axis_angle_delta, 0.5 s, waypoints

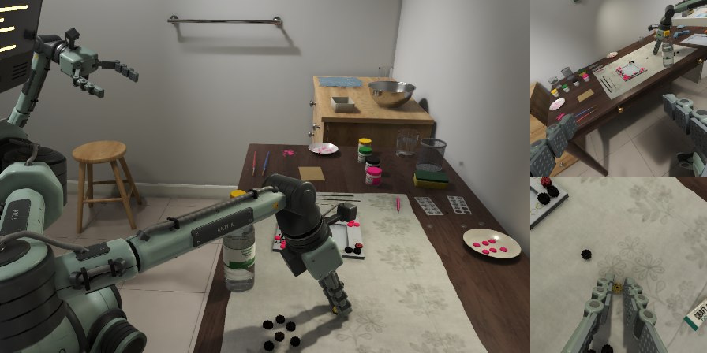R 308 -664 25, 34 -22 -91, -54 -84 0, 16. L 448 32 268, 19 -91 -37, -98 -16 -10, 116. Camera -218 -876 517, 74 51 -43, 57 -82 1

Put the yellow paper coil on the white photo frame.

right position: 0.1 0.1 1.2; gripper: 1.3
